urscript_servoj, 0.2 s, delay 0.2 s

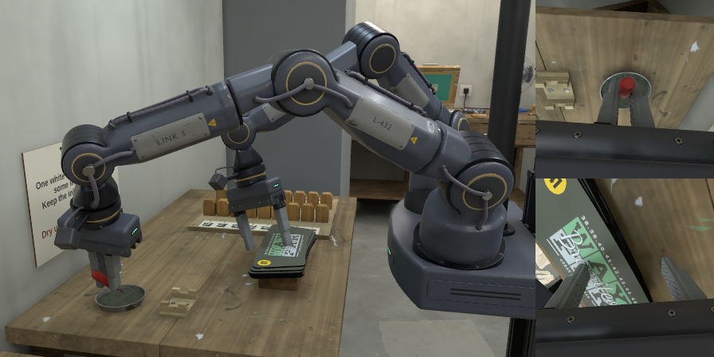R joints -57 70 -38 71 37 73 131, 420 146 50, -29 12 -95, 87 -37 -31, 84. L joints 13 56 -23 44 17 75 59, 627 399 66, 9 -26 -96, 99 -1 10, 12. Torso joints 471. Base. Camera 227 1068 415, 20 -95 -24, -98 -20 -1
servoj([-0.9920, 1.2285, -0.6657, 1.2349, 0.6427, 1.2746, 2.2823]) # right
rq_move(60) # right
servoj([0.2355, 0.9855, -0.4021, 0.7677, 0.3047, 1.3076, 1.0247]) # left
rq_move(228) # left
set_torso([0.471])
set_base([0.000, 0.000, 0.0000])

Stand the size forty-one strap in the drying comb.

servoj([-0.9446, 1.2670, -0.6691, 1.1367, 0.6328, 1.3132, 2.2987]) # right
rq_move(254) # left
